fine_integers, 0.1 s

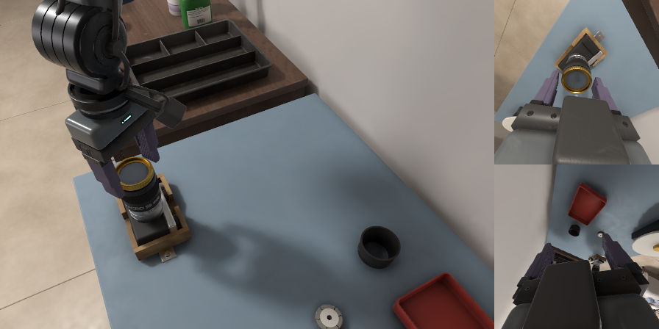R 530 -172 217, 7 53 -85, -78 -50 -37, 94. L 215 268 143, 0 0 -100, 84 54 0, 66. Base. Camera 212 -117 552, 28 59 -76, 89 -45 -1
52952,-17170,21741,-23295,11585,2454,9400,21537,26802,14326,-14979,-27588,68,6561,0,0,0

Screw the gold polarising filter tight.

52954,-17165,21750,-23294,11585,2453,9400,21556,26842,14315,-8069,-30350,69,6561,-1,9,0
